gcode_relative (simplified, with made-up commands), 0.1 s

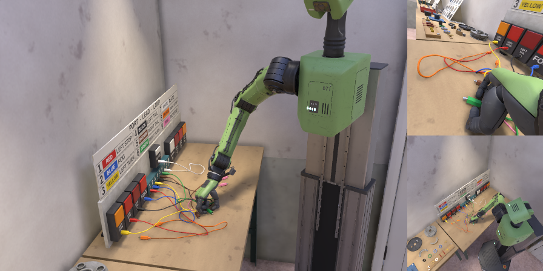R 227 -388 -4, 14 27 -95, 94 -33 4, 12, tips 17 28 105, 18 67 108, 7 43 74, -10 40 66. Base. Camera 1198 437 877, -70 -60 -39, -64 77 -4

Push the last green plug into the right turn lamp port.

G91 G1 X0.0 Y0.0 Z0.0 A0.0 B0.0 C0.0 S9.8
M100 (thumb) 0.2 3.4 1.3
M100 (index) 0.4 -4.7 0.7
